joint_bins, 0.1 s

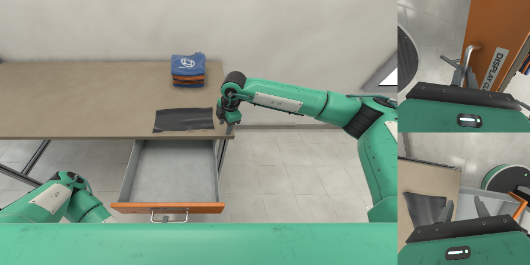R joints 76 33 -85 102 -102 89 -42, 565 -112 886, 0 1 -100, -94 -34 0, 51. L joints 40 28 -132 128 -26 -110 31, 241 131 692, 75 1 -67, 67 1 75, 12. Torso joints 624. Base. Head 0 52. Camera 130 0 1408, 61 0 -79, 0 -100 0

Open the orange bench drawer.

128 128 128 128 128 128 128 118 127 128 127 128 127 127 128 0 128 128 128 128 128 128
